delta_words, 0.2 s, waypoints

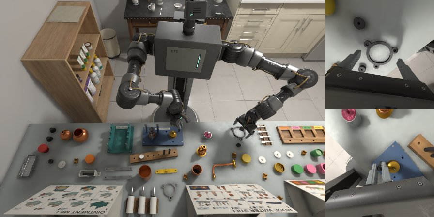R 121 992 508, 23 97 -13, -48 0 -87, 13. L 539 1045 508, 0 100 0, -51 0 86, 104. Base. Camera 1090, 1 84 54, 100 -1 0

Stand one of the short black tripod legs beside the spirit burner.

R left 1 down 11 close 13 L right 0 B500500500
